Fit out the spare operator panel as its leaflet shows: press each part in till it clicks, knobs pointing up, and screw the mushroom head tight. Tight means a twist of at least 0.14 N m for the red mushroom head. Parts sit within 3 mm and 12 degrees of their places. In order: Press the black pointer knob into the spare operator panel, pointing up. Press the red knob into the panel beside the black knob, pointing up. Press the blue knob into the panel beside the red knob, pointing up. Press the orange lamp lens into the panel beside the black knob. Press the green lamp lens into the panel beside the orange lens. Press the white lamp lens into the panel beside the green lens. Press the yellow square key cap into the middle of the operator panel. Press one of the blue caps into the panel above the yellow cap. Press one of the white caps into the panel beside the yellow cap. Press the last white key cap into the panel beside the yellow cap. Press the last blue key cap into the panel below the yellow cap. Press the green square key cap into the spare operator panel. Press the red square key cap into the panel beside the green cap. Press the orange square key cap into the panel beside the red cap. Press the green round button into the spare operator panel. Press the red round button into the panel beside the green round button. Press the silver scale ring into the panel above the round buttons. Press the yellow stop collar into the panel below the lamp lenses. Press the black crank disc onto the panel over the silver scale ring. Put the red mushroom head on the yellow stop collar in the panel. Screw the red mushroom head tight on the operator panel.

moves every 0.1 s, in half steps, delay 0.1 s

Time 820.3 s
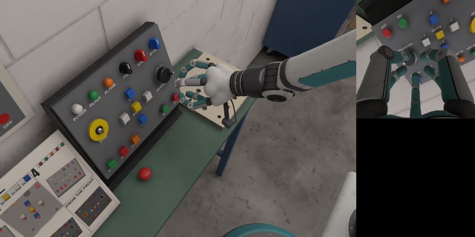C556 R511649374424555535447417516041t500471646i527492646m516522645r483523645l473492646e592534302

R482510437500476471500
R476518444500476471500
R473526449502476471500
R471530455503476474500
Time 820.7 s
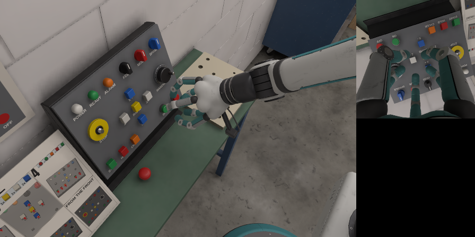C556 R506652360433571522428431505046t500469646i530490647m518525647r482525647l470490647e594532295

R472534459503474474500
R474538460503474474500
R473540461505474474500
R475542464507472475500
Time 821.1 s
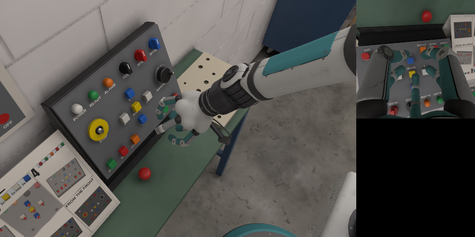C556 R500661351445582513416446488046t500469646i530490647m518525647r482525647l470490647e588534297

R476544466508472477500
R477548469508474477500
R479550469510474478500
R481552472513474477500
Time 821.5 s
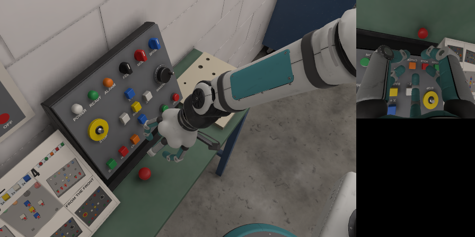C556 R495671343458591509413463467046t500469646i530490647m518525647r482525647l470490647e578537300

R481556472513474477500
R483562472512474478500
R484564475514476481500
R486560482513480483500
